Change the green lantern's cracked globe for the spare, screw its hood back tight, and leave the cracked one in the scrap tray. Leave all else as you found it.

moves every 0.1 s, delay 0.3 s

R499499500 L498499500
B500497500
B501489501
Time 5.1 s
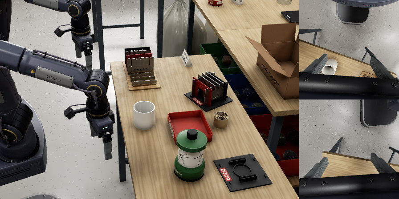C534 R467715498500600500456500590110e393631502 L442699601500600500455500590110e370631629

B501478503
B501467505
B502458506
R499500499 L500500499 B503449507
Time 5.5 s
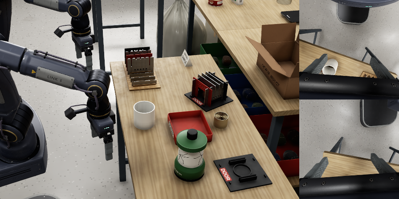C534 R469715497500600500456500590110e394631501 L443699599500600500455500589110e370631627

B503443507
B503437508
L499499498 B504435509
B504434509
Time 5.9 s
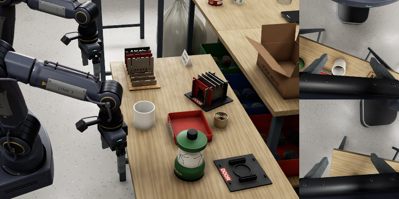C534 R479715482500600500454500589110e404631487 L452699583500600500454500589110e378631612

B504432509
B503435509
B503440508
B502447507
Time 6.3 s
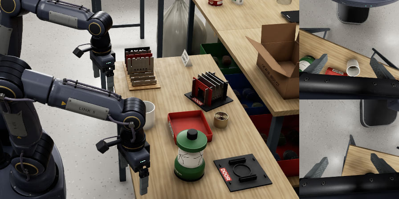C534 R496715460500600500452500587110e420631464 L466699561500600500451500587110e391631589

B502454506
B502463505
B502473504
B501483502
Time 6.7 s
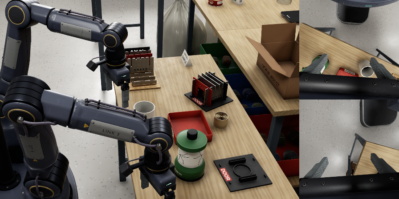C534 R511715441500600500450499586110e435631442 L479699541500600500449500586110e403631566

hold
hold
hold
hold
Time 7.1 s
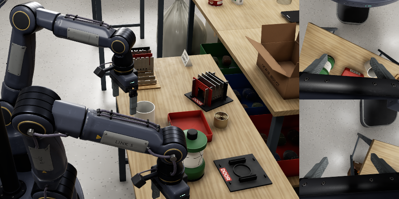C534 R517715434500600500449499586110e443631432 L484699533500600500448500586110e409631556

hold
hold
hold
L499500501499499500500
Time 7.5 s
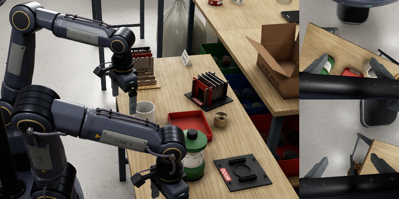C534 R517715434500600500449500586110e443631432 L484699534500600500448500586110e409631556

L502503501496496500500
R499499502500502500460 L506508501492491500500
R501499510500509500460 L511513502487486501500
R504499521500519500460 L515517503483482502500
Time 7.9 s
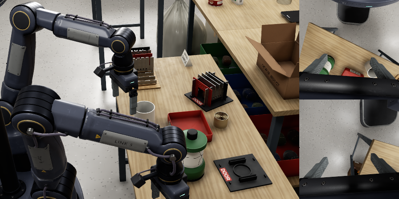C534 R517715434500600500449500586110e443631432 L485699534500600499447501585110e410632556

R507500533500531500500 L518518503481479502500
R510499542500540500500 L519519503480478501500
R511499546500544499461 L519518504480478501500
R510499547500546499500 L519517504481479501500
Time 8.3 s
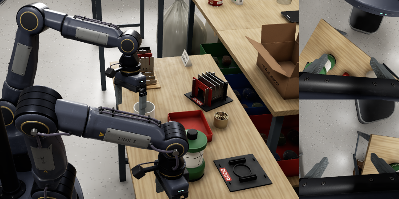C534 R519715440500600500468500595107e445631432 L490705534500598478429516569110e413633559

R510499549501548499500 L519517504481478502500
R511500549501548500500 L520517504480478502500
R511499547501547500500 L520517504480479501500
R511499548500547500500 L520517505481479501500
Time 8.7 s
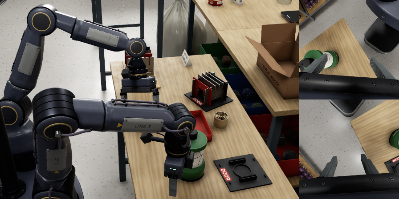C534 R524715460500600500533500594060e453632432 L500714536510587452411529535110e419637565

R511499548500547499500 L520517506481478501500
R511500548500547499500 L521516506480478501500
R511500548501548499500 L521517505480478501500
R511500549501549500500 L521519505480478501500
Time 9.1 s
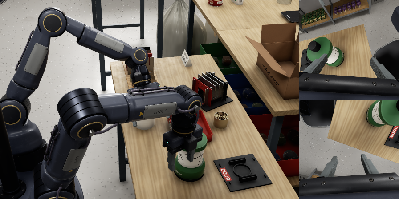C534 R529715481500600500586501551060e467635435 L509721538526571434405531496110e424642573

R511499548500548500500 L520524502480478501500
R510499545500544499500 L518527499482480501500
R507499533501533499500 L512523497487485501500
R504500521501522500500e505503523 L506516497491490501500
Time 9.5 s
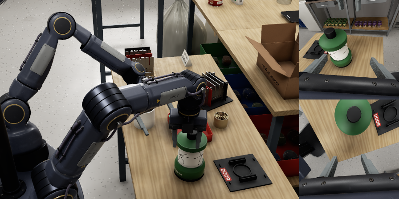C534 R535715502500600500598500481060e479639447 L519730540549550428413522456110e428650583

R503500513500516500500e493497530 L504511496494493500500
R502500514500514500500e484495540 L504512496494494500500
R502499515500514500500e481496544 L504513497494494500500
R503499515500515499500e481500546 L504513497494493500500
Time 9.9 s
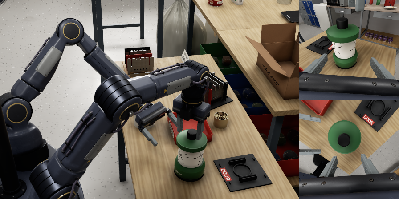C534 R538715515499600500580500441060e485641459 L524739539562538432424510436110e432661592

R504499515500516499500e480505551 L505514497494492500500
R504499515500516499500e481511553 L505514496493493501500
R503498509500509499500e489509533 L502508498496496501500
L500502499499498500500
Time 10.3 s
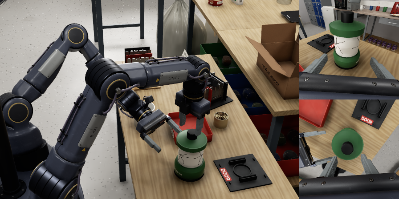C534 R540716522499600500565500424060e477640477 L526745538569532435430504428110e435669597

R500499497500501500500 L499499499
hold
hold
hold
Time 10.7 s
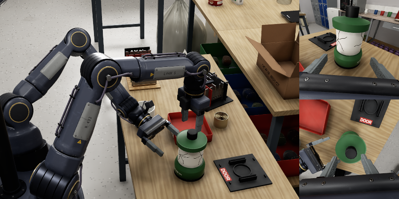C534 R541715526500600500556500417060e471642491 L527748537572530438435500424110e436675600

hold
L499498498
R498499498
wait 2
L500499498
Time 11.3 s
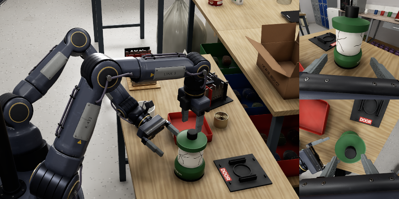C534 R541715525500600500556500417060e472642491 L527748537572530438435500424110e436675600

L506499494
L514500488
L520501484
R500500500500500500490 L522502481
R501505499e501504507 L521503481
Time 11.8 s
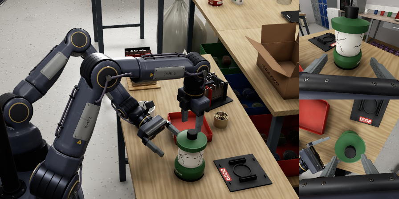C534 R541715525500600500556500417060e471642491 L528748536572530438435500424110e437675599

R502511498e500506512 L520503482
R501515499 L517503485
R500516499 L513504487
R499515499 L508505491
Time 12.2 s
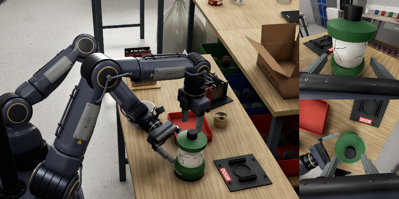C534 R541716525500600500556500417060e471643492 L538749529572530437434500425110e445679594

R499512500e500505508 L504505495
R499507500e499504508 L501504498
hold
hold
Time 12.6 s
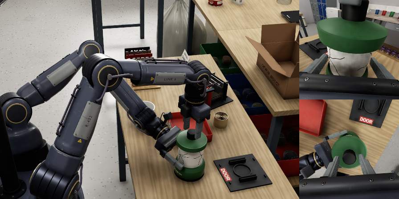C534 R542723525500600500556500417050e472644495 L544751523572530437434500424110e450683590

R499499499500500500460 L499499500500500500487
R499499499500500500460
R499499499500500500460
R499499499500500500460
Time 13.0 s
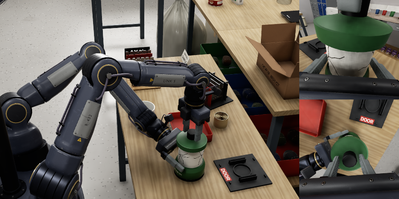C534 R542725525500600500556500417050e471645497 L545753523572530437435500424110e451684590

R499499500500500499490
R499499500500500499490
R499499500500500500490
hold
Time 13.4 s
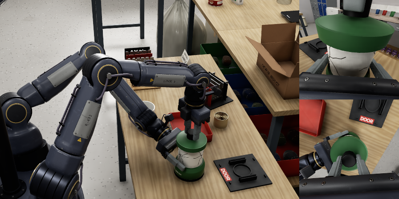C534 R542725525500600500556500417034e471645496 L545753523572530438435500424101e451684590

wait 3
R499499501500477500500
R499499501500453500500
R499499500501444500500
R499499500501444500500
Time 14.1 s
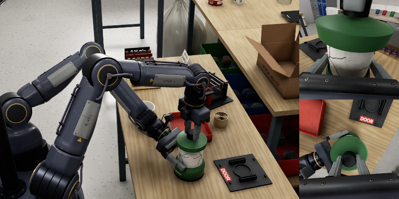C534 R542725525500600499559500419034e471645496 L545753523572530437435500424101e451684590

R499499501501444500500
R499499501501443500500
R498499501501443500500
R498499501500444500500
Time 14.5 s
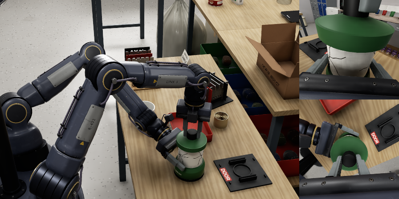C534 R542725525500600499599500487034e475643490 L545753523572530438435500424101e451684590

R498499501500445501500
R498499501500444501500
R497499501500444501500
R497499500500444501500
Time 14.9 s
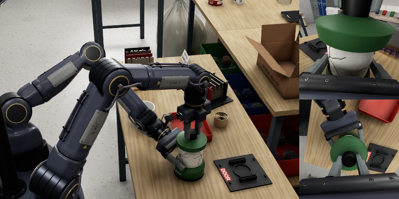C534 R542725525501600500575500566034e478643484 L545753523572530437435500424101e451684590

R497499500500444501500
R498499500500445501500
R497499500499444501500
R497499500499445501500
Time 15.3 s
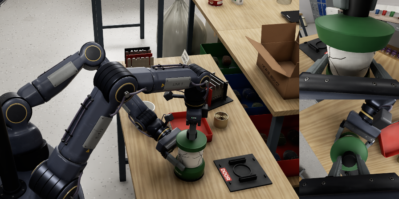C534 R542725525501600500501500600034e482643479 L545753523572530437434500425101e451684590

R498499499499445501500
R498499499500444501500
R498499499500444500500
R498499499499445500500
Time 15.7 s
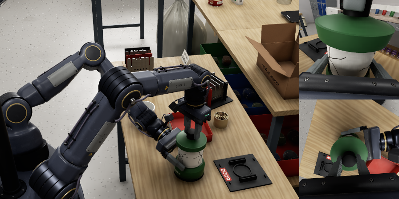C534 R542725525500600500427500568034e485644474 L545753523572530437434500425101e451684590

R499499499499445500500
R499499499500445500500
R499499499500444500500
R499499499500444500500
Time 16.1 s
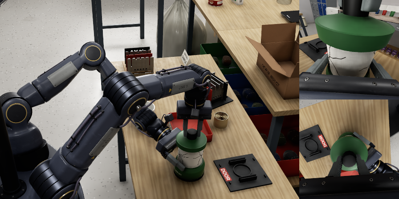C534 R542725525500600500400500491034e489646470 L545753523572530437434500424101e451684590

R499499499500445500500
R500499499500444500500
R500499499500445500500
R500499500500444500500
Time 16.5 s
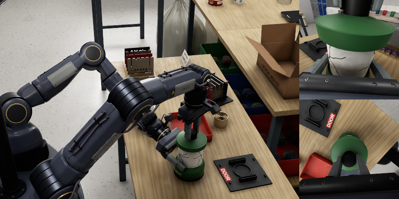C534 R542725525500600500440500420034e492647467 L545753523572530438435500424101e451684590

R500499500500445500500
R500499500500447500500
R500499500500456500500
R499499500500470500510
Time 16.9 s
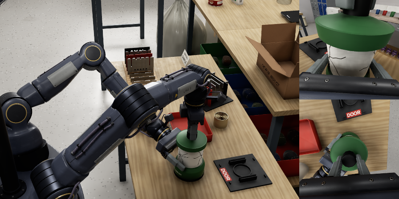C534 R542725525500600500519500402034e495650464 L545753523572530438435499424101e451684590

R499499501500483499500
R499499501500493499500
R500499501500497500500
hold
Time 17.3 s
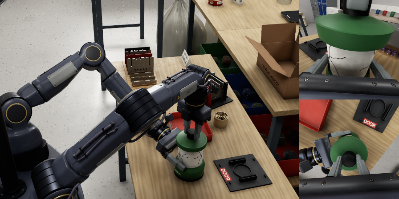C534 R542725525500600500570500428034e498652461 L545753523572530438435500424101e451684590

hold
hold
hold
hold
R499499499500523500500
